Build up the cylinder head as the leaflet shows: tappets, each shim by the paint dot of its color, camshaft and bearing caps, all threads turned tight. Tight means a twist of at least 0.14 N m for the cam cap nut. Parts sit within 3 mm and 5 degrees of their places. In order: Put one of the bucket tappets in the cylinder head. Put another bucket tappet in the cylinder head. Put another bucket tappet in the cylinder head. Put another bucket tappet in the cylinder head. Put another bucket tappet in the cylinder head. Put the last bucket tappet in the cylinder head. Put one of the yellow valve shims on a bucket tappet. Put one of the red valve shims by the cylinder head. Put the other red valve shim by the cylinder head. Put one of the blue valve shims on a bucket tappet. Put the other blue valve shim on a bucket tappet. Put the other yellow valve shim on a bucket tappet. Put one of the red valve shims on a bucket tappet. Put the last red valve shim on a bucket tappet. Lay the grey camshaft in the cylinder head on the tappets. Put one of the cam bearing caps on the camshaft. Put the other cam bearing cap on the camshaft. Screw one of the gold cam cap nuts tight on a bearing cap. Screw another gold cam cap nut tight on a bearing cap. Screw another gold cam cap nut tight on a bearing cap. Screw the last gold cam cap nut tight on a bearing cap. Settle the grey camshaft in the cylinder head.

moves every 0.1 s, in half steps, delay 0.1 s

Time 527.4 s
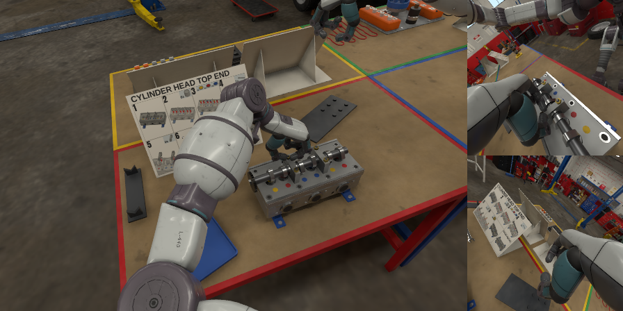C548 R568595451500600500426500567013t524535634i526582635m509555592e691587415 L530649383500600501401500484000t522456633i528431636m509444580e467615280

Lt504485492i502513491m500500502
L498498520500496500500t503496497i500501496m500500507
L496496520500494500500t502503500i499493499m500503511
L495494522500482500500t502504500i499491499m500501510
L495496518498470499500t500505500i499493500m500500507
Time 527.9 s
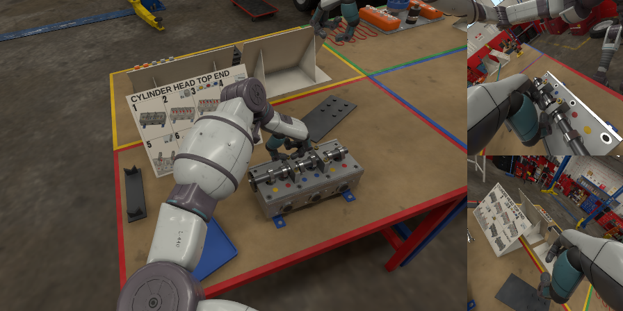C548 R568596452500600500426500567013t524535634i526582635m509555592e691587415 L530648385500600501403500478002t524458633i527425635m509447590e467615280

L498500504498464499500t500503500i500497500
L498500495501464498500t500501500e489486462
L498500495503476499500i500501500
L501502498502488501500
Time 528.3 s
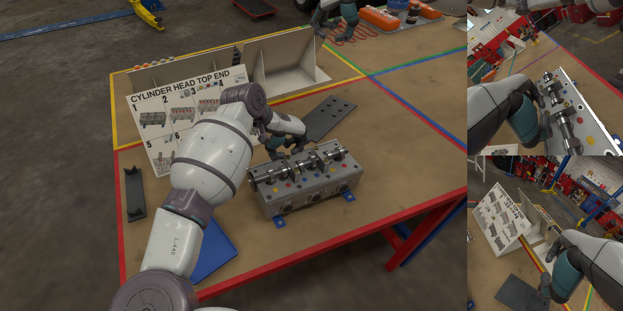C548 R568596452500600500426500567013t524535634i526582635m509555592e691587415 L529649385500600500410500456007t524461633i527422635m509446593e465613274

hold
hold
hold
hold
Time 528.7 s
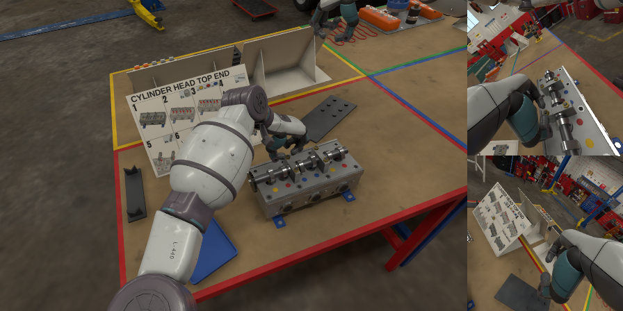C548 R568596453500600500426500567013t524535634i526582635m509555592e691587415 L530649386500600500411500454007t524461633i526423635m509446593e465612273

hold
hold
L500500500t500497500i500503500
L498500499t500495500i500504500
L498500499500502500500i501504500
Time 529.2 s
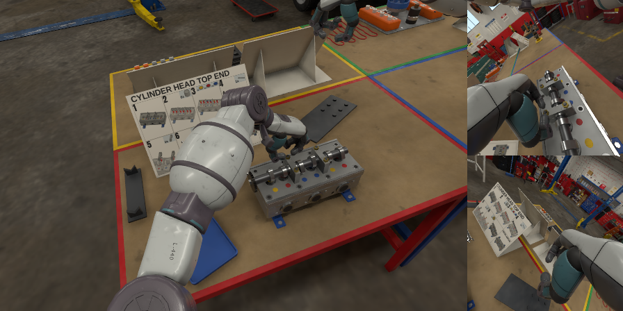C548 R568596452500600500426500567013t524535634i526582635m509555592e691587415 L530649385500600500411500454005t524460633i526424635m509446593e465612273

Lt500497500i501504500
Lt500497500i501504500
Li500504500
Lt500501500i499500500
